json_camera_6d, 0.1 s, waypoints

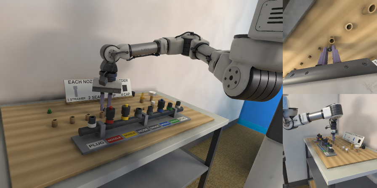R -152 57 692, -15 95 28, -96 -8 -26, 15. Base. Camera 312, 14 -95 -28
{"arm": {"position": [-0.152, 0.057, 0.692], "rotation": [0.222, 0.306, -0.926, -0.964, -0.076, -0.256], "gripper": 0.015}, "base": [0.000, 0.000, 0.000]}

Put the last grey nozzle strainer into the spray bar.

{"arm": {"position": [-0.118, 0.026, 0.688], "rotation": [0.234, 0.306, -0.923, -0.961, -0.070, -0.267], "gripper": 0.011}, "base": [0.000, 0.000, 0.000]}
